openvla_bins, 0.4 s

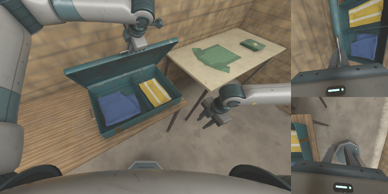R 321 146 623, 0 58 81, 34 76 -55, 40. L -81 -240 568, -28 5 96, 38 92 6, 10. Base. Head 0 54. Camera 809, 0 -59 -81

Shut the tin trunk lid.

128 128 128 128 128 128 79 134 139 129 125 129 127 14 128 128 128 128 128
